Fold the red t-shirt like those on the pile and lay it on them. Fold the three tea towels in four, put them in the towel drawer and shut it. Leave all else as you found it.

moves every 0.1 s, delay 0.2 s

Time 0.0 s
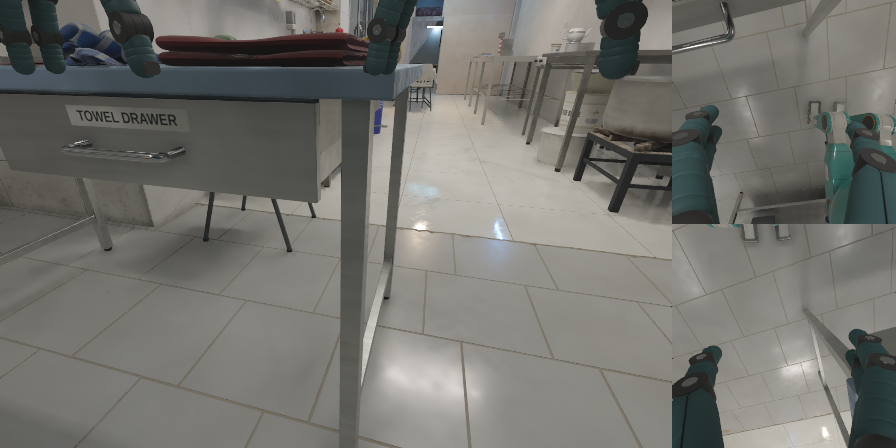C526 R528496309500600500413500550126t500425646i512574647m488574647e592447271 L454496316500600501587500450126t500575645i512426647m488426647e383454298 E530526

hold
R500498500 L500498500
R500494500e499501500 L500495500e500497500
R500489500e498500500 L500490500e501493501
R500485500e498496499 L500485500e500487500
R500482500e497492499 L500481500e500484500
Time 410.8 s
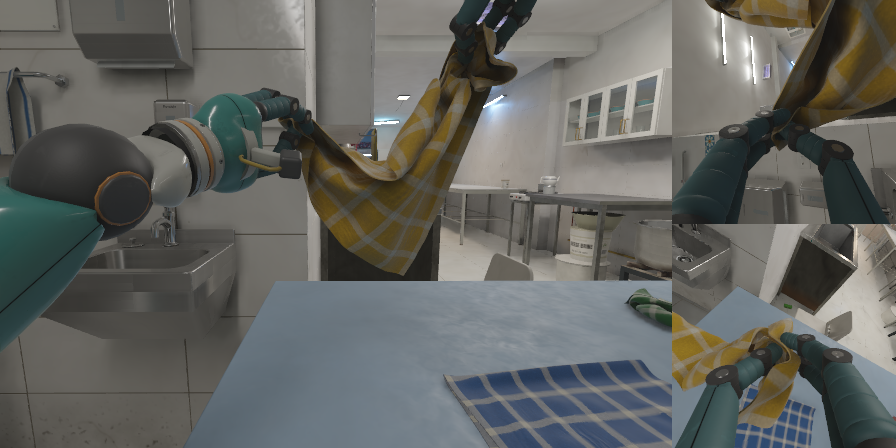C508 R545462351491558581584461537000t500491646i512504648m488506647e605463267 L489484347545474586488593534000t500502645i512498647m488496647e430544246 E500509

R500510500500499501500 L494483498489502494500
R500510500 L494484498489501494500e505491512
R500510501500498500500 L495482497490501494500e507490513
R500511501 L496483497489502495500e505487514
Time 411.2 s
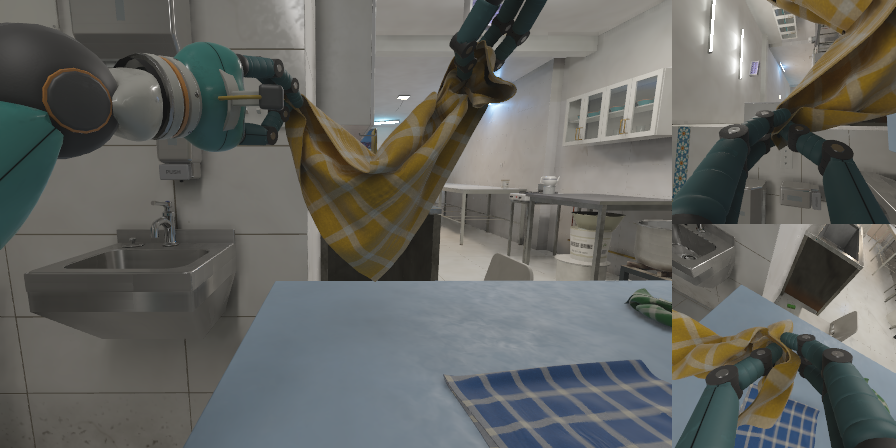C508 R544467351488558580584463539000t500491646i512504648m488505647e607466267 L487477346545484588498598519000t500501644i512499647m488496647e430540251 E500509

R500510500500499501500 L495482498489502495500
R499509500500499501500 L495481498489501495500
R499510500499499500500 L495482498489501495500
R499510500500498500500 L496481498489501496500
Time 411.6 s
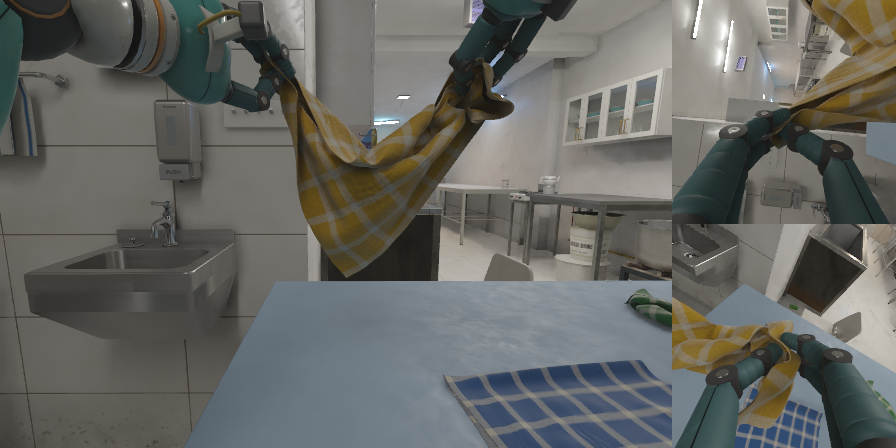C508 R544472351486558580584463541000t500491646i512504648m488505647e608468266 L484469345547495588506600503000t500501644i512498647m488496647e432535257 E500509

R499510501500498501500 L497482499488500497500
R499509501 L497482499488500497500
R498509500500499500500 L497481498488500497500
R497510500500498500500e502502499 L497480498488500497500
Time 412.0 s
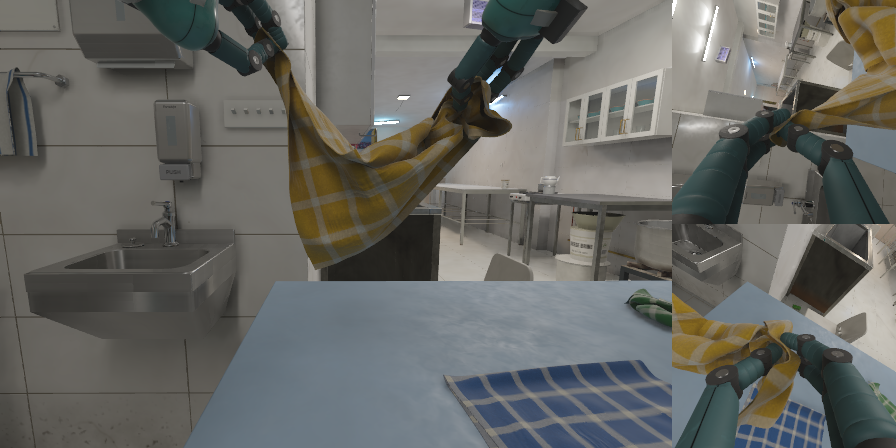C508 R544476352484558580583464543000t500491646i512504648m488505647e609471266 L483461344548507588512598485000t500500644i512498647m488496647e434526265 E500509

R497510500 L498480499488500497500
R498509500499499501500 L498480499489499498500
R498509500499499501500 L498479498489498499500
R497508500500499501500 L498479498488498499500
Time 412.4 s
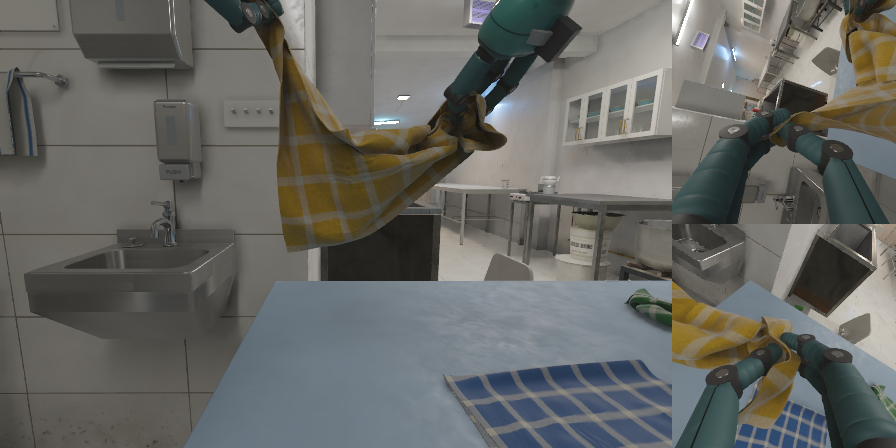C508 R543480352483558579582464544000t500491646i512504648m488505647e610472265 L482453343548520585516593468000t500500644i512498647m488496647e436513272 E500509

R497509500500498500500 L499479498488498499500
R497510500 L499479499489498499500
R497509500500499501500 L500479499489498500500
R496508500500499501500 L501479498489497501500
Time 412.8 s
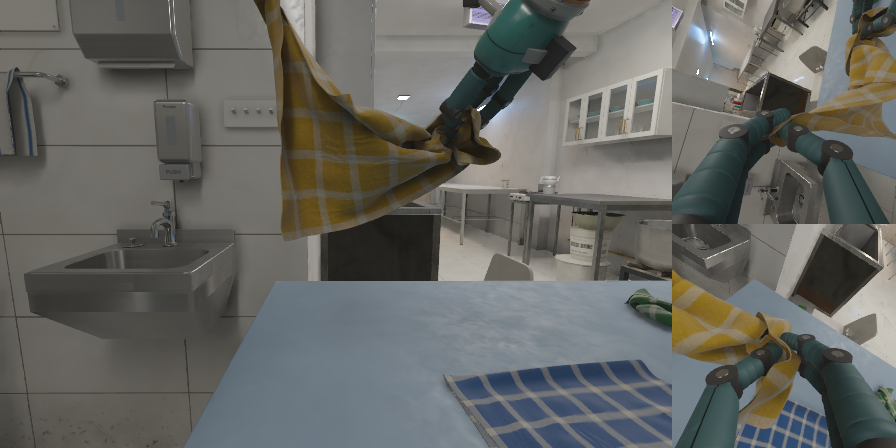C508 R541484352481559578581465546000t500491646i512504648m488505647e610475265 L481444342546534582519586453000t500500644i512498648m488496647e438498278 E500509

R496509500 L501478498489496501500
R496509500500499500500 L501480498490496501500e502462502
L500487499494498501500
R499501500500499500500 L499496500498499500500
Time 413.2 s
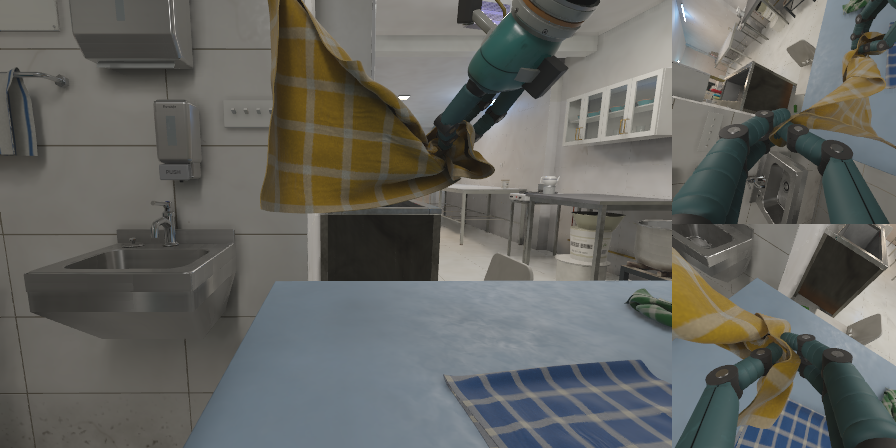C508 R540488352479559578581466547000t500491646i512504648m488505647e610477265 L481435341543548577520578440000t500500644i512498648m488496647e441481281 E500509

hold
L500500500
hold
hold
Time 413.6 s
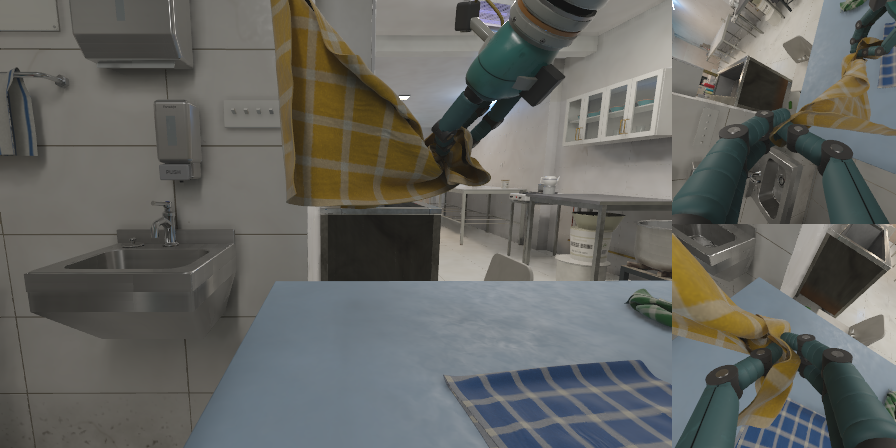C508 R539489352478559578581466548000t500491646i512504648m488505647e610478265 L481433341541551576521575438000t500500644i512498648m488496647e441475281 E500509

L500499501
R500502499 L500499502
L500499502
hold
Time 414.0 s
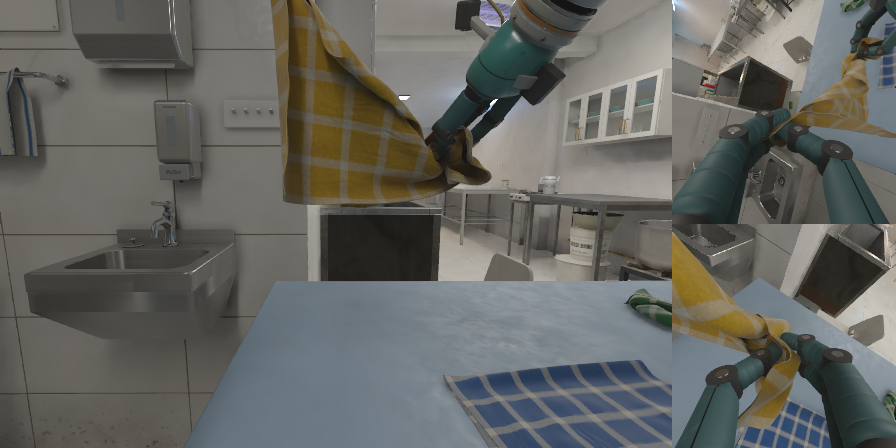C508 R539489352478559578581466548000t500491646i512504648m488505647e610478265 L481433342541551576521576438000t500500644i512498648m488496647e441475281 E500509

hold
hold
hold
hold
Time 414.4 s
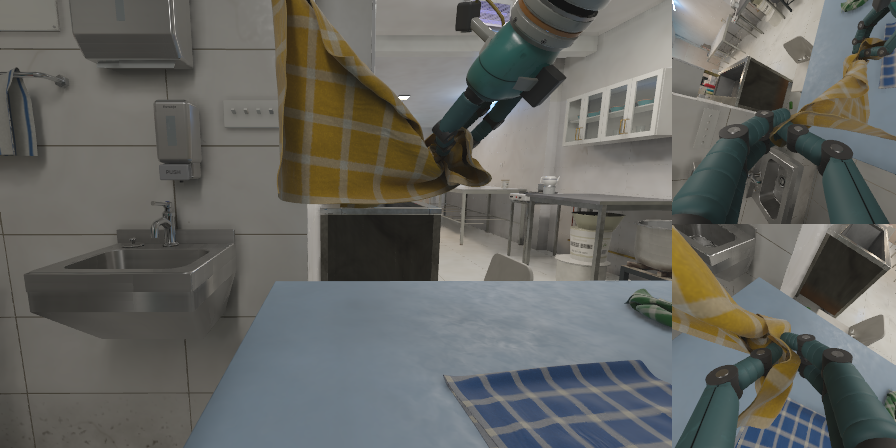C508 R539489352478559578581466548000t500491646i512504648m488505647e610478265 L481433342541551576521576438000t500500644i512498648m488496647e441475281 E500509

hold
hold
hold
hold
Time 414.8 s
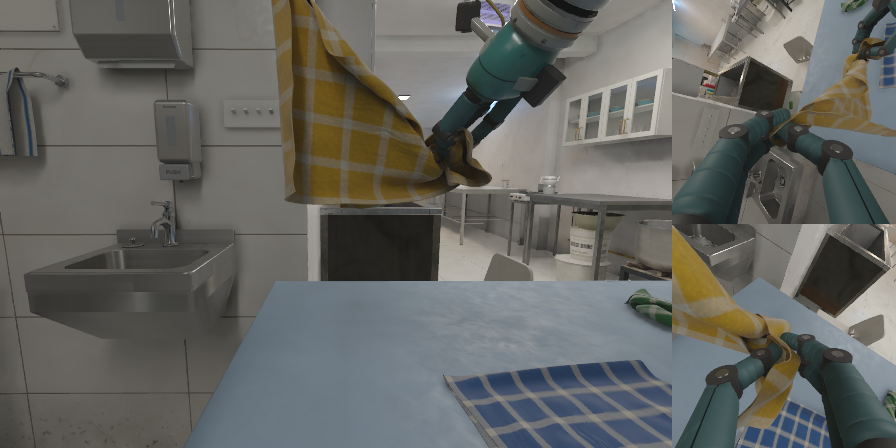C508 R539489352478559578581466548000t500491646i512504648m488505647e610478265 L481433342541551576521576438000t500500644i512498648m488496647e441475281 E500509

hold
hold
hold
hold
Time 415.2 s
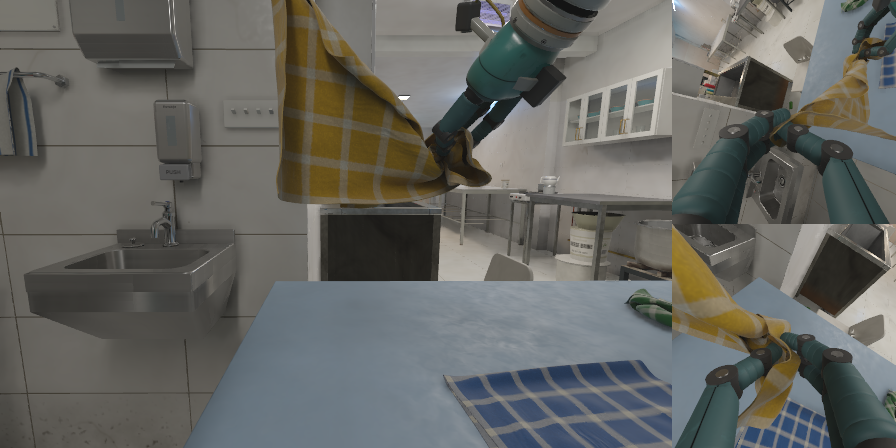C508 R539489352478559578581466548000t500491646i512504648m488505647e610478265 L481433342541551576521576438000t500500644i512498648m488496647e441475281 E500509

hold
hold
hold
hold
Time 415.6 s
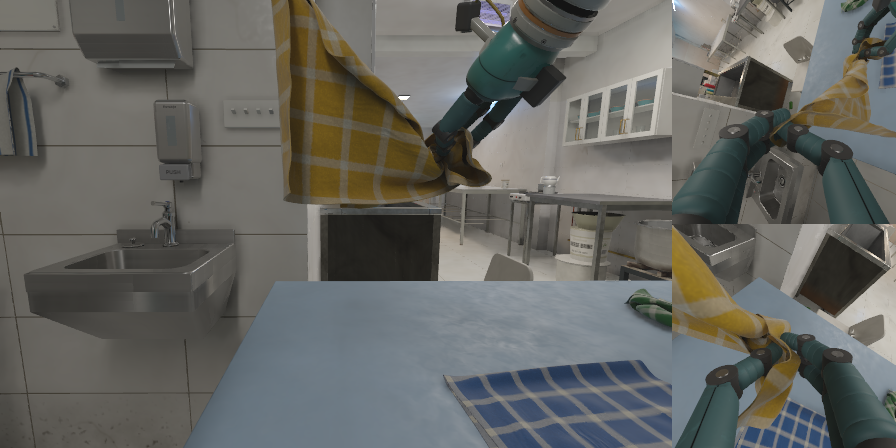C508 R539489352478559578581466548000t500491646i512504648m488505647e610478265 L481433342541551576521576438000t500500644i512498648m488496647e441475281 E500509

hold
hold
hold
hold
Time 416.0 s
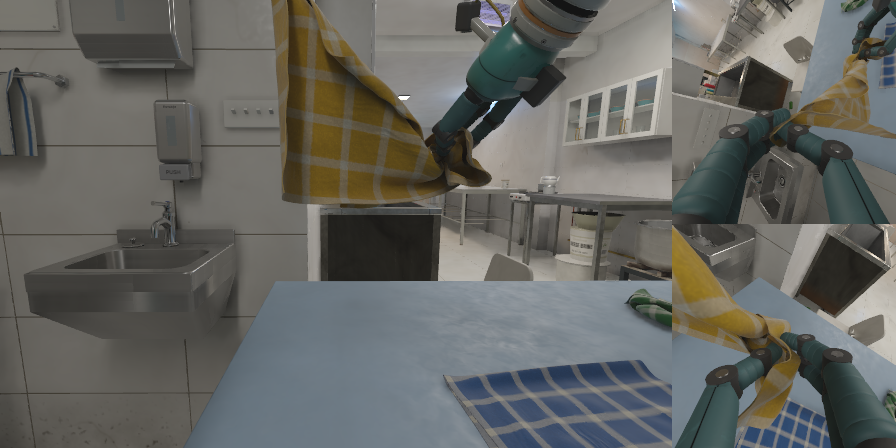C508 R539489352478559578581466548000t500491646i512504648m488505647e610478265 L481433342541551576521576438000t500500644i512498648m488496647e441475281 E500509

R493507499t500527485i500479488
R486514498t500522489i500484491m500484492
R482518497t500509495i500496496m500495497 L500500500
R483517497t500500499i500504499m500503499
R484517497t500495500i500508500m500507500
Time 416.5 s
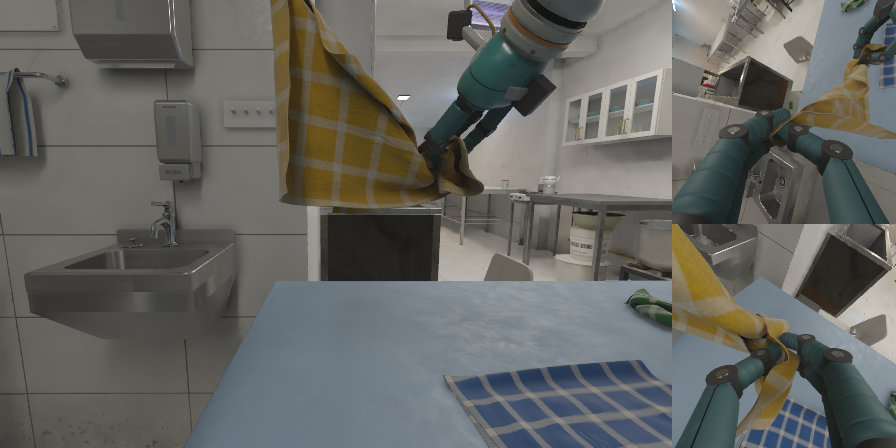C508 R535493351478559578581466548000t500491646i512504647m488506647e608481267 L481433342541551576521576438000t500500644i512498648m488496647e441475281 E500509

R483516497500500501500t500496500i500507500m500505500e491507505
R483516497t500494500i500507500m500506500
R484515497
R491509497t500496500i500505500m500505500
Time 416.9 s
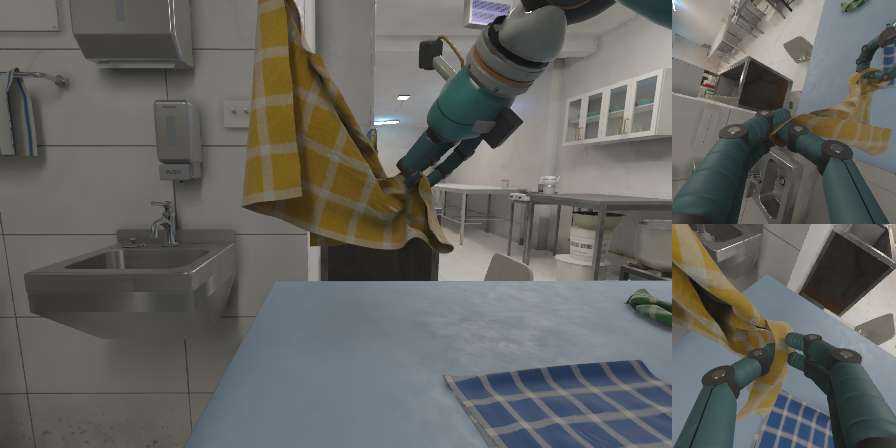C508 R528501350478559578581466548007t500487645i512511647m488512647e603485269 L481433342541551576521576438000t500500644i512498648m488496647e441475281 E500509

R498502497t500496500i500504500m500504500
R501498497t500496500i500505500m500505500
R501498497t500496500i500504500m500504500
R501498498t500495500i500505500m500505500
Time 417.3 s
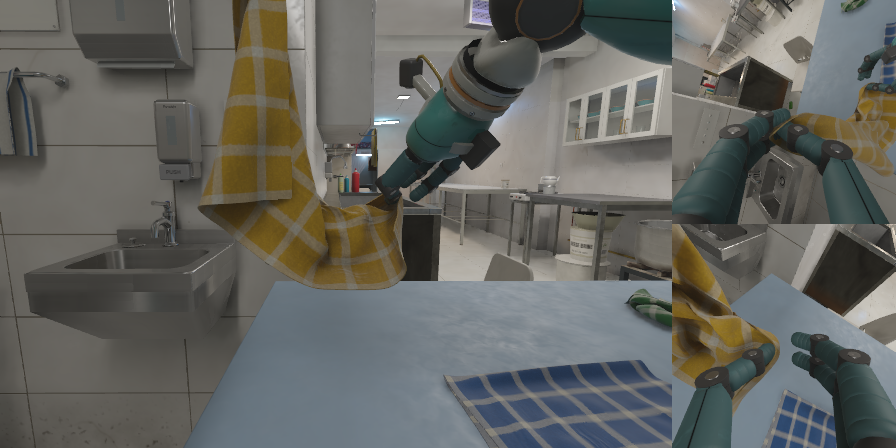C508 R524504349478559578581466548016t500483645i512516647m488516647e602487270 L481433342541551576521576438000t500500644i512498648m488496647e441475281 E500509

R501498498i500504500m500504500
R501498497t500495500i500505500m500505500
R501498497i500504500m500504500
R501498498t500495500i500506500m500505500
